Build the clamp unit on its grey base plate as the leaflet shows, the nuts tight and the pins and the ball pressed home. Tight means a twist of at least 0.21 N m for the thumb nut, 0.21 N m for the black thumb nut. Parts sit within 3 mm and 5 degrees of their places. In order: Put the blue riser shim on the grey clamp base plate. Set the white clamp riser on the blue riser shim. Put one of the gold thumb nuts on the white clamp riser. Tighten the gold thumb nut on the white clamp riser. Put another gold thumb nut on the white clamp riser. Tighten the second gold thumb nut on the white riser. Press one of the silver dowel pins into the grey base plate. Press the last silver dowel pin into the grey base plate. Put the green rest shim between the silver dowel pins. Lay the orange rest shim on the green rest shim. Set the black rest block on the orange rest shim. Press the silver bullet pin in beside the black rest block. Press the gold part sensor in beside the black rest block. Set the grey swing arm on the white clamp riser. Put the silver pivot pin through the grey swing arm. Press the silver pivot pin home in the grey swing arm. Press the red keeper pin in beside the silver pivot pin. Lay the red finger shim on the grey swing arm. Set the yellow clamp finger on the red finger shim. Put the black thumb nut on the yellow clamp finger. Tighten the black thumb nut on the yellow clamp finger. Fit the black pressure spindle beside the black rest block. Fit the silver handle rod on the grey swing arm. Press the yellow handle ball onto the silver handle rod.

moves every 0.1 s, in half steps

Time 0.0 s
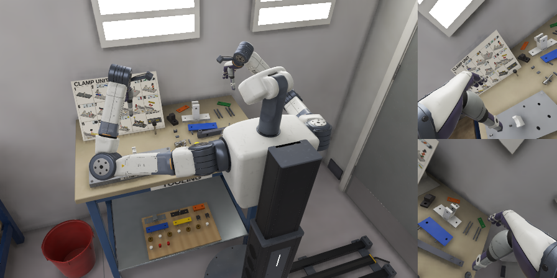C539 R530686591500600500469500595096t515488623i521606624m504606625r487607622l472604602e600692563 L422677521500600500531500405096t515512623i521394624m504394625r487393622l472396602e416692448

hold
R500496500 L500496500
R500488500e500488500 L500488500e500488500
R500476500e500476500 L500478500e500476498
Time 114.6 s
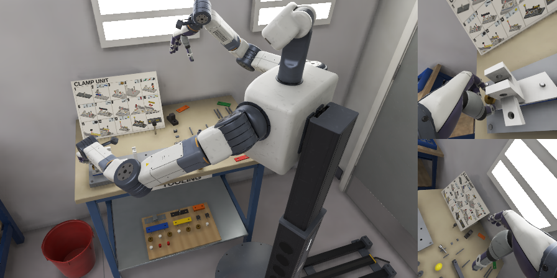C539 R475638562500600500426500567096t515488623i521606624m504606625r487607622l472604602e550645572 L381739494499600501555501416019t515476625i516430626m507456570r490459562l478459556e448674415

Lt503488498i500512498
Lt501484497i502515497
Lt497486497i502514497
hold
Lt496486497i503514496
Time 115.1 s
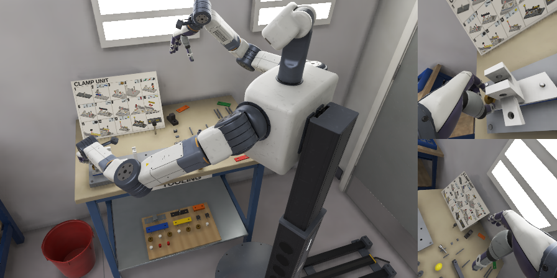C539 R476638562500600500426500567096t515488623i521606624m504606625r487607622l472604602e550645572 L381739494499600501555501416013t516473625i516434626m507456570r490459562l478459556e448674415

Lt496485497i504514496
Lt495484496i505515495
Lt496483497i505515496
Lt497482497i503516496
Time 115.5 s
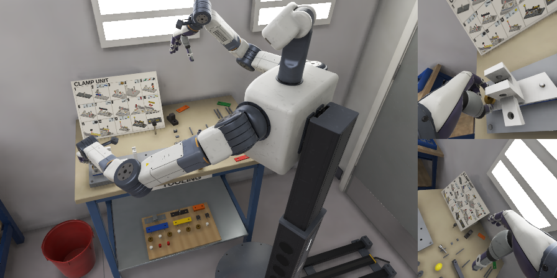C539 R476638562500600500426500567096t515488623i521606624m504606625r487607622l472604602e550645572 L381739494499600501555501416011t508471625i523435626m507456570r490459562l478459556e448674415

Lt499482497i501516496
Lt502483497i499516495
Lt496497500i503503500
Lt495501500i504500500
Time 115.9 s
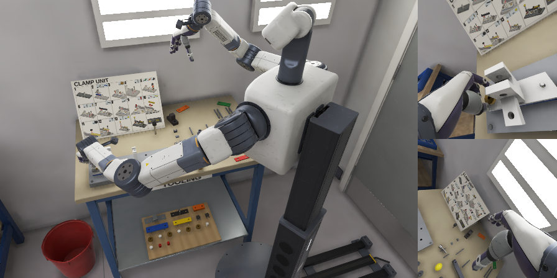C539 R475638562500600500426500567096t515488623i521606624m504606625r487607622l472604602e550645572 L381739494499600501555501416004t501467625i530439626m507456570r490459562l478459556e448674415

Lt496502500i503498500
L500502500t502505500i499495500
Lt509508500i491492500
Lt516508500i485492500
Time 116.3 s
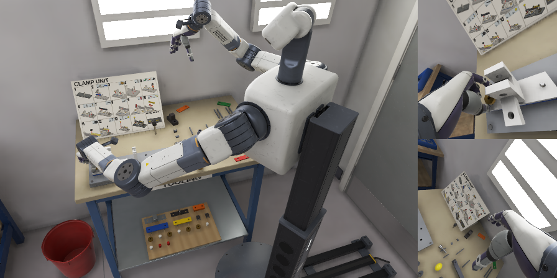C539 R475638562500600500426500567096t515488623i521606624m504606625r487607622l472604602e550645572 L381739494499600501555501416012t502471625i529434626m507456570r490459562l478459556e448674415

Lt516506500i486495500
Lt510499499i492502499
Lt504491498i498510498
Lt501485497i501516497
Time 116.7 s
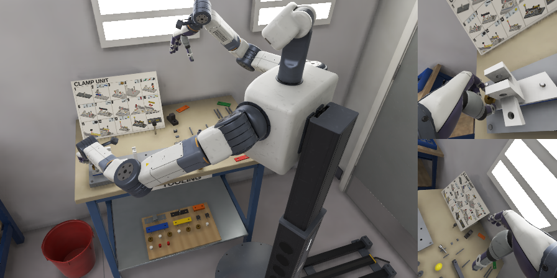C539 R475638562500600500426500567096t515488623i521606624m504606625r487607622l472604602e550645572 L381739494499600501555501416015t517474624i515433625m507456570r490459562l478459556e448674415

Lt497486497i502515497
hold
Lt497486497i503514496
Lt497485497i504514496
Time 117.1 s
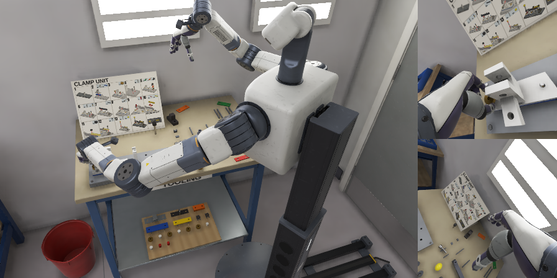C539 R476638562500600500426500567096t515488623i521606624m504606625r487607622l472604602e550645572 L381739495499600501555501416013t515473624i516434626m507456570r490459562l478459556e448674415

Lt496484497i505514496
Lt496483497i505515496
Lt497482497i504516496
Lt498482497i502517495
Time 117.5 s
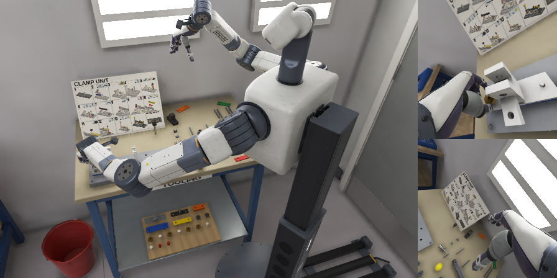C539 R476638562500600500426500567096t515488623i521606624m504606625r487607622l472604602e550645572 L381739494499600501555501416010t507471625i524436626m507456570r490459562l478459556e448674415

Lt500482497
Lt496496499i503503499
Lt496500500i504500500
Lt495502500i504499500
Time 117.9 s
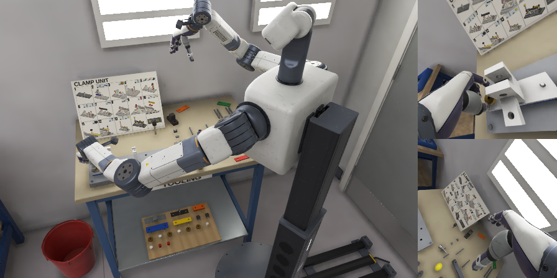C539 R475638562500600500426500567096t515488623i521606624m504606625r487607622l472604602e550645572 L381739494499600501555501416005t501467624i530439626m507456570r490459562l478459556e448674415

Lt499504500i501497500
Lt506507500i494493500
Lt514508500i487492500
Lt517507500i484494500
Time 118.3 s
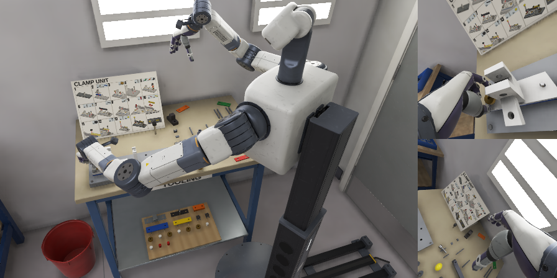C539 R475638562500600500426500567096t515488623i521606624m504606625r487607622l472604602e550645572 L381739494499600501555501416015t505473625i526432626m507456570r490459562l478459556e448674415

Lt513502500i489499500
Lt506494499i495507499
Lt502487498i501513498
Lt500484497i502515497
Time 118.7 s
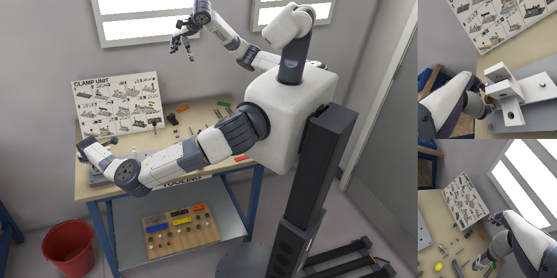C539 R475638562500600500426500567096t515488623i521606624m504606625r487607622l472604602e550645572 L381739494499600501555501416014t517473624i515434625m507456570r490459562l478459556e448674415

Lt497486497i502514497
Li502514496
Lt496486496i503514496
Lt496485496i505514495
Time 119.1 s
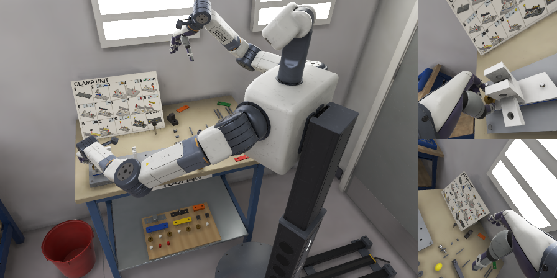C539 R476638562500600500426500567096t515488623i521606624m504606625r487607622l472604602e550645572 L381739494499600501555501416013t514473625i517435626m507456570r490459562l478459556e448674415

Lt495484497i505515496
Lt496483497i505515496
Lt498482497i503516496
Lt500482497i501516496
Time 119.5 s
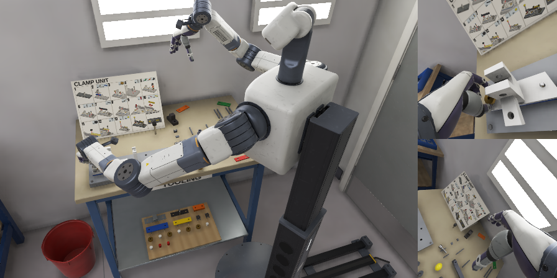C539 R476638562500600500426500567096t515488623i521606624m504606625r487607622l472604602e550645572 L381739494499600501555501416009t506470625i526437626m507456570r490459562l478459556e448674415

Lt502482497i498516495
Lt503489499i498510497
Lt499497500i501503499
Lt495502500i504499500
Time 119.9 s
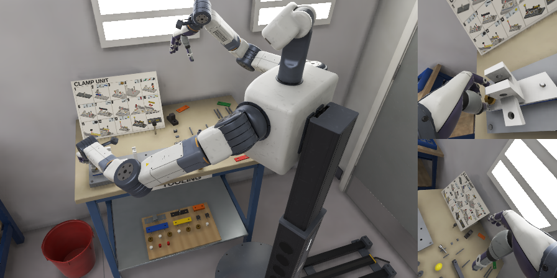C539 R475638562500600500426500567096t515488623i521606624m504606625r487607622l472604602e550645572 L381739494499600501555501416005t501467625i530439626m507456570r490459562l478459556e448674415

Lt496503500i502497500
Lt503506500i497494500
Lt511508500i489492500
Lt515507500i485493500
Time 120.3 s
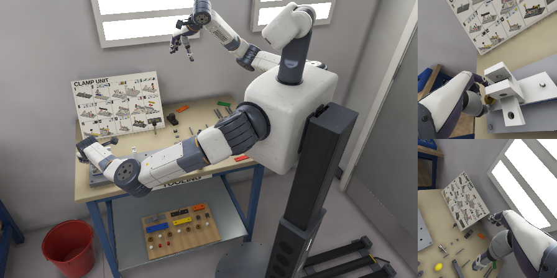C539 R475638562500600500426500567096t515488623i521606624m504606625r487607622l472604602e550645572 L381739494499600501555501416015t506474625i524432626m507456570r490459562l478459556e448674415

Lt499499500i501501500
Lt501500500i499500500m500500502r500500501
Lt506502499i496499500m500501504r500501503l500500502
Lt509503499r500501503
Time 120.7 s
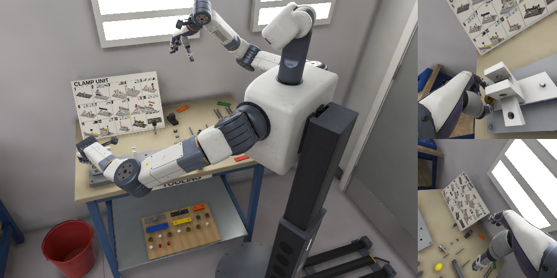C539 R475638562500600500426500567096t515488623i521606624m504606625r487607622l472604602e550645572 L381739494499600501555501416017t512475625i519430626m507456573r490460564l478460557e448674415

Lt505491499i494502499l501501503
Lt501494500i497505500r500500501
Lt500498500
Lt500498500i500501500
Lt501493498i501505498m500500499r500500499l500500499
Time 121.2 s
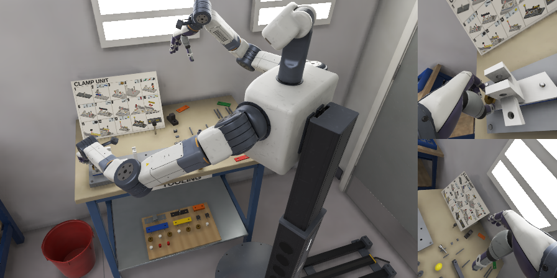C539 R476638562500600500426500567096t515488623i521606624m504606625r487607622l472604602e550645572 L381739494499600501555501416014t515473625i515433626m507457574r490460566l479460559e448674415

Lt501488497i501509497m500500497r500500497l500500497
Lt501486496i501511497
Lm500500497r500500497l501500497
Lm500500497r500500497
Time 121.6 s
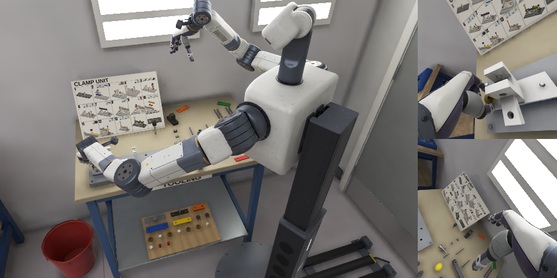C539 R475638562500600500426500567096t515488623i521606624m504606625r487607622l472604602e550645572 L381739494499600501555501416012t514472624i515433625m507456570r490460562l479460556e448674415

Lm500500497l501499498
Lm500500497r500500497l500500498
hold
Lm500500497r500499497l500500498
hold
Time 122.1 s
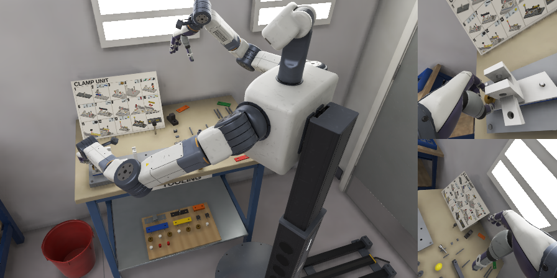C539 R475638562500600500426500567096t515488623i521606624m504606625r487607622l472604602e550645572 L381739494499600501555501416012t514472624i515434625m507456567r490460559l479460553e448674415

Lm500500497r500499498l500499498
hold
hold
Lm500499499r499499499l500499499
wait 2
Lt501493498i501507498m500501501r500501501l500501501
Lt500504500i500496500m500501503r501501502l500501502
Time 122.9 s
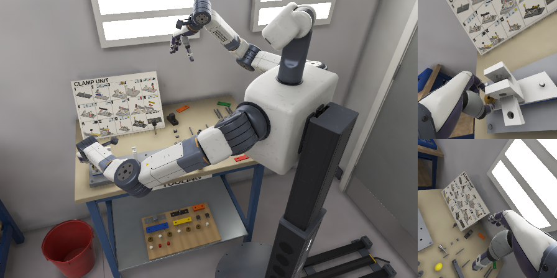C539 R475638562500600500426500567096t515488623i521606624m504606625r487607622l472604602e550645572 L381739494499600501555501416013t514472624i515434625m507456563r490459556l478458551e448674415

Lt500505500i500495500r500501503l501501502
Lm500500503r500500503l501500502
Ll501500502
Lm500500502r500500502
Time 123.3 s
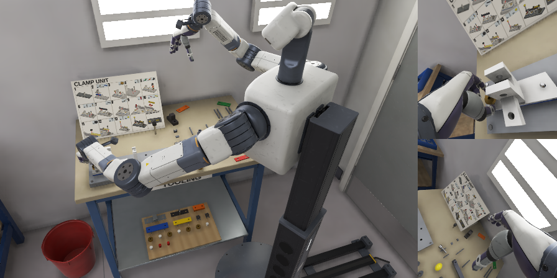C539 R475638562500600500426500567096t515488623i521606624m504606625r487607622l472604602e550645572 L381739494499600501555501416019t514477624i515429625m507456568r490460561l479459555e448674415

Lt500499500i500501500m500500502
Lt500494499i500506499r500500501l500500501
Lt501488498i501512498r500500501
Lt501484497i502515497m500500501
Lt498486497i502514497r500500501
Lt498486497i503513497l500501501
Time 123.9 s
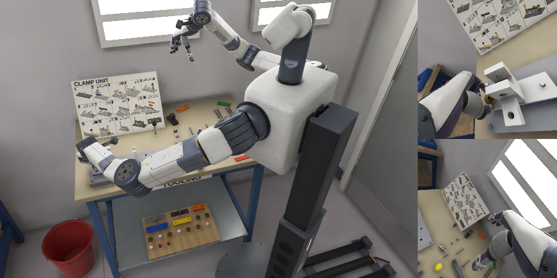C539 R475638562500600500426500567096t515488623i521606624m504606625r487607622l472604602e550645572 L381739494499600501555501416012t514472624i515434625m507457569r490460562l478459555e448674415

Lt498486497i504513497
Lt497485497i504514496m500500501
Lt497484497i504514496
Lt498483497i504515496r500500501
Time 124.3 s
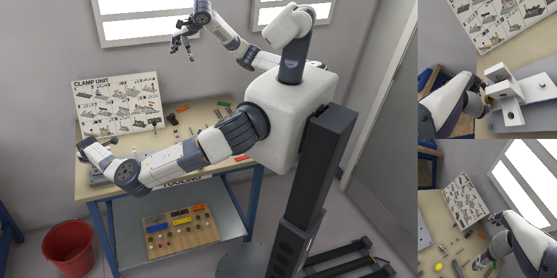C539 R476638562500600500426500567096t515488623i521606624m504606625r487607622l472604602e550645572 L381739494499600501555501416011t509471624i520435625m507457570r490460562l478460556e448674415

Lt499482497i503516496
Lt500482498i501516496
Li498516496
Lt496498500i502502500
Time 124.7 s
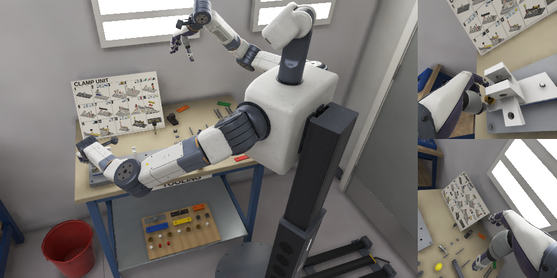C539 R476638562500600500426500567096t515488623i521606624m504606625r487607622l472604602e550645572 L381739494499600501555501416003t501466625i528439626m507457570r490460563l478460556e448674415

L500502500t496501500i504499500
Lt496502499i504498499
Lt500504500i500496500
Lt507508500i493493500
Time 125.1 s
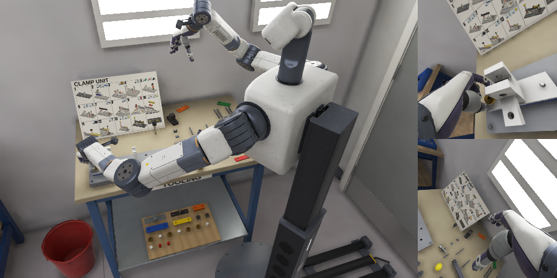C539 R475638562500600500426500567096t515488623i521606624m504606625r487607622l472604602e550645572 L381739494499600501555501416005t497467624i532438625m507457570r490460563l478460556e448674415

Lt514509500i487492500
Lt515507500i486494500
Lt510500499i491500499
Lt505492498i496509498
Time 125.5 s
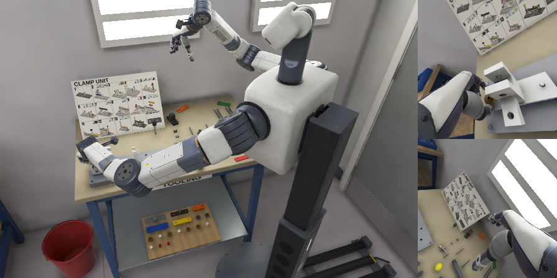C539 R475638562500600500426500567096t515488623i521606624m504606625r487607622l472604602e550645572 L381739494499600501555501416018t513476624i516429625m507457570r490460563l478460556e448674415

Lt502485497i500515497
Lt499485497i502515497
hold
Lt498486497i503513497
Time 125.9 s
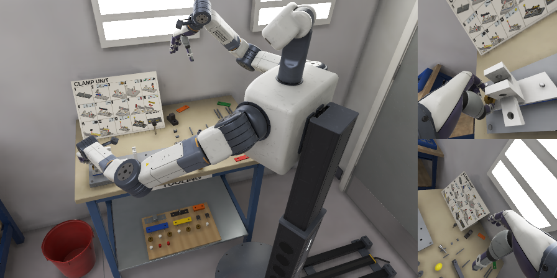C539 R475638562500600500426500567096t515488623i521606624m504606625r487607622l472604602e550645572 L381739494499600501555501416012t513472624i516434625m507457570r490460563l478460556e448674415

Lt498485497i504514496
Lt497484497i504514496
Lt497483497i504515496
Lt498482497i503515496
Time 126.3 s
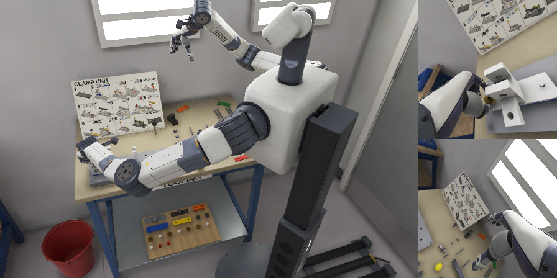C539 R476638562500600500426500567096t515488623i521606624m504606625r487607622l472604602e550645572 L381739494499600501555501416010t507471625i521435625m507457570r490460563l478460556e448674415

Lt500482497i502516496
Lt502482498i500516496
Lt496496500i503503500
Lt496499500i504501500
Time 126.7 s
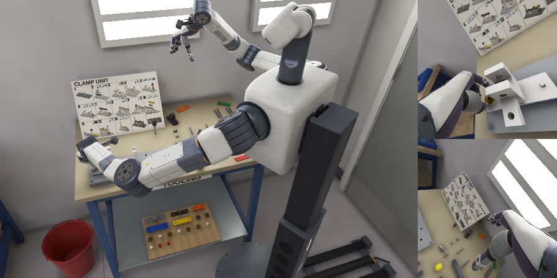C539 R476638562500600500426500567096t515488623i521606624m504606625r487607622l472604602e550645572 L381739494499600501555501416004t501466625i528439626m507457570r490460563l478460556e448674415

Lt495502499i504499499
Lt499503499i502497499
Lt504507500i496493500
Lt512509500i489492500
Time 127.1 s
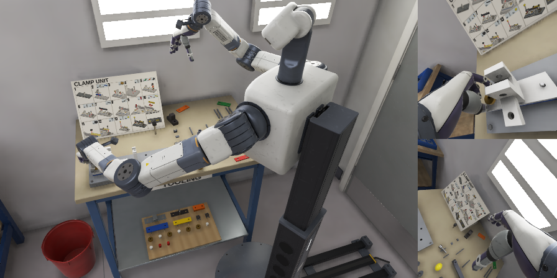C539 R475638562500600500426500567096t515488623i521606624m504606625r487607622l472604602e550645572 L381739494499600501555501416008t498469624i531436625m507457570r490460563l478460556e448674415

Lt515508500i485493500
Lt512503500i488498500
Lt507495499i495505499
Lt503488498i499513498
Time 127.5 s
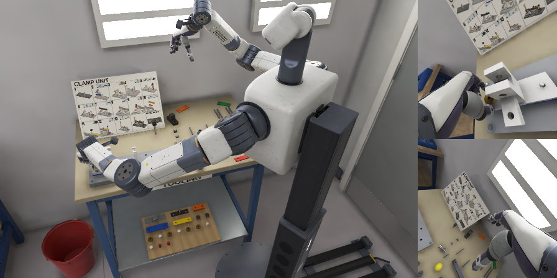C539 R475638562500600500426500567096t515488623i521606624m504606625r487607622l472604602e550645572 L381739494499600501555501416016t514474624i516431625m507457570r490460563l478460556e448674415

Lt502484497i501515497
Lt499486497i502513497
Lt498486497i503513497
Lt498485496i504513496
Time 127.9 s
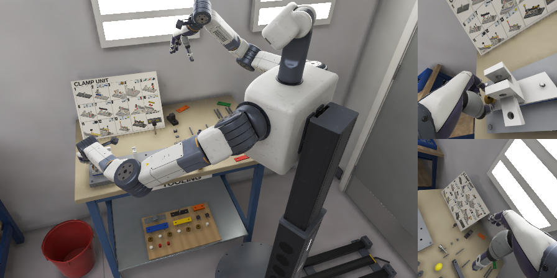C539 R476638562500600500426500567096t515488623i521606624m504606625r487607622l472604602e550645572 L381739494499600501555501416012t513472624i516434625m507457570r490460563l478460556e448674415

Lt497485496i504514496
Lt497484497i504514496
Lt497483497i503515496
Lt498482497i502515496
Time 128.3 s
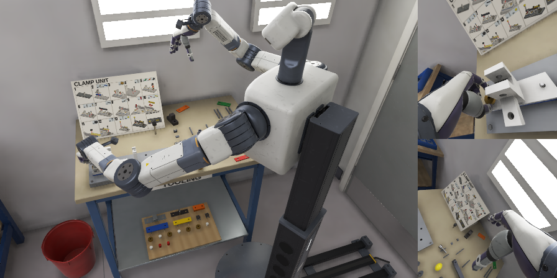C539 R475638562500600500426500567096t515488623i521606624m504606625r487607622l472604602e550645572 L381739494499600501555501416009t507470625i523436625m507457570r490460563l478460556e448674415

Lt500482497i501516496
Lt501483498
Lt495497500i504502500
Lt493500500i504499500
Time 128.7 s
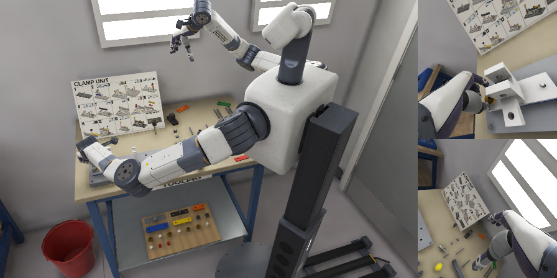C539 R475638562500600500426500567096t515488623i521606624m504606625r487607622l472604602e550645572 L381739494499600501555501417004t501467625i529439625m507457570r490460563l478460556e448674415

L500502500t495502499i504498500
Lt501505500i499495500
Lt509508500i492492500
Lt515508500i486492500
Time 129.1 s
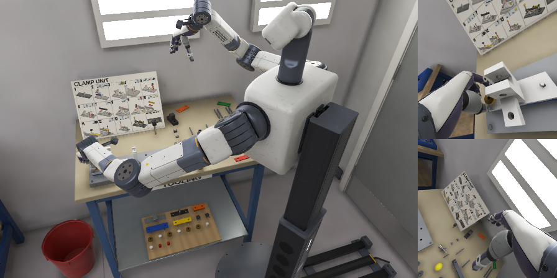C539 R475638562500600500426500567096t515488623i521606624m504606625r487607622l472604602e550645572 L381739494499600501555501416010t500471625i529434625m507457570r490460563l478460556e448674415

Lt514506500i486495500
Lt509499499i492502499
Lt504490498i497510498
Lt502485497i501515497
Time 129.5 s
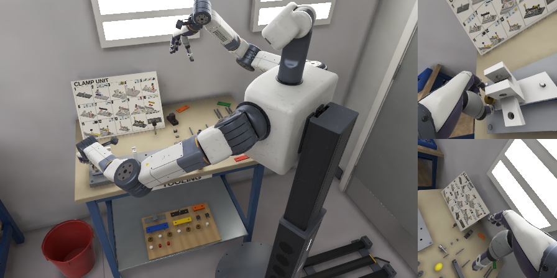C539 R475638562500600500426500567096t515488623i521606624m504606625r487607622l472604602e550645572 L381739494499600501555501416015t514474624i516431625m507457570r490460563l478460556e448674415

Lt499485497i502514497
Lt498486497
Lt497486496i503513496
Lt497485496i504513496
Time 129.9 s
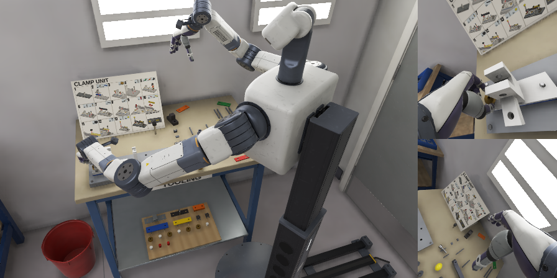C539 R475638562500600500426500567096t515488623i521606624m504606625r487607622l472604602e550645572 L381739494499600501555501417012t513472624i517435625m507457570r490460563l478460556e448674415

Lt497484496i505514496
Lt496483497i505514496
Lt496482497i503515496
Lt496481497i501516496
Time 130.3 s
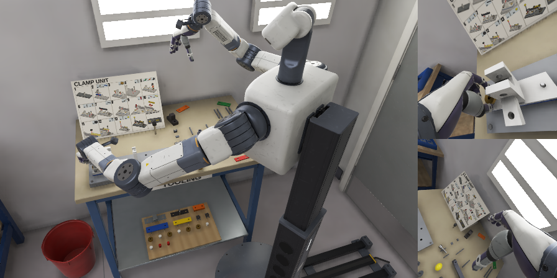C539 R476638562500600500426500567096t515488623i521606624m504606625r487607622l472604602e550645572 L381739494499600501555501417009t509471625i525436625m507457570r490460563l478460556e448674415

Li500516496
Lt500485498i500513497
Lt497490499i501508498
Lt491495498i503501499
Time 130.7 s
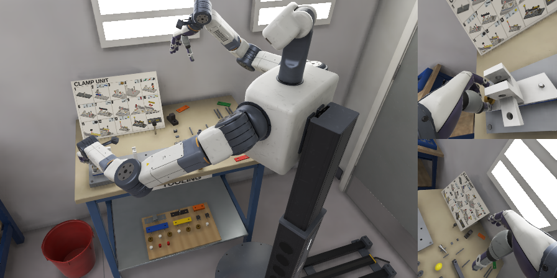C539 R476638562500600500426500567096t515488623i521606624m504606625r487607622l472604602e550645572 L382739495499600500555501417006t504470626i529441625m507457570r490460563l478460556e448674415

Lt491498498i504497500
Lt496501498i500494500
Lt506507499i493492500
Lt513508500i487492500
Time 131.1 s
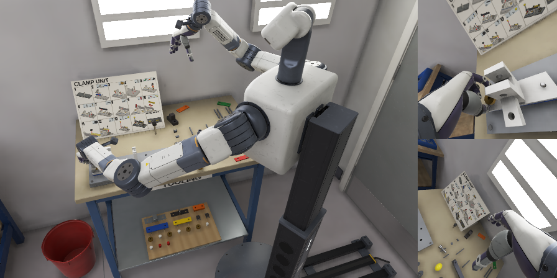C539 R475638562500600500426500567096t515488623i521606624m504606625r487607622l472604602e550645572 L381739494499600501555501416012t502471624i527433625m507457570r490460563l478460556e448674415

Lt515507500i486494500
Lt499499500i501501500
Lt503501500i497500500m499500503r500500502l500500501
Lt504502500i496499500m499500504l500500502
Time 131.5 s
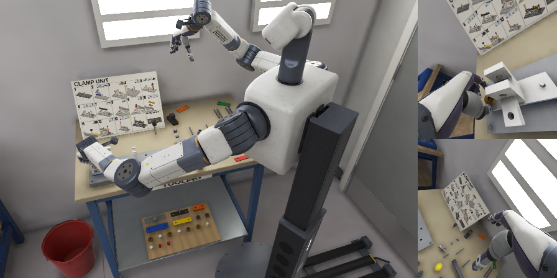C539 R476638562500600500426500567096t515488623i521606624m504606625r487607622l472604602e550645572 L381739494499600501555501416015t508474625i521431625m507457571r490460564l478460557e448674415

Lt507504500i496498500r500500502
L500500500500496500500i497498500l501500502
L500500500500492500500r500500501
L500500500502484500500
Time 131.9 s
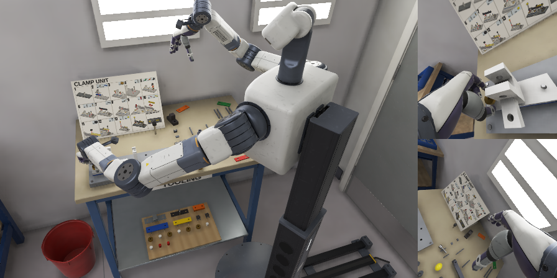C539 R475638562500600500426500567096t515488623i521606624m504606625r487607622l472604602e550645572 L381739495499600501558501419021t515478625i515428625m506457574r490460566l479460559e449674415

L500500498504478498500
L498500498504474496500
L498500500504472496500
L500500502504472498500
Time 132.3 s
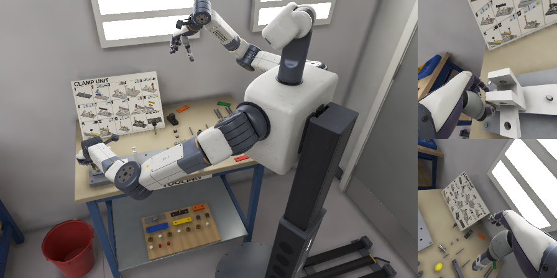C539 R475638562500600500426500567096t515488623i521606624m504606625r487607622l472604602e550645572 L381739494500600504572502431021t515478625i515428625m506457574r490460566l479460559e449675414

L500500500504472498500
L500500498504472496500
L498500500504472496500
L500502500502476496500
